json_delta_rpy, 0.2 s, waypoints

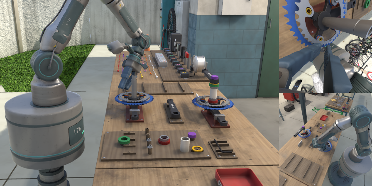R 326 169 97, -23 -56 -80, -30 -74 61, 14. Base. Camera 756 -1114 513, -25 92 -32, 97 26 0

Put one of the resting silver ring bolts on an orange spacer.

{"arm": {"position": {"x": 0.8, "y": -1.1, "z": 0.9}, "grip": 0.10}}
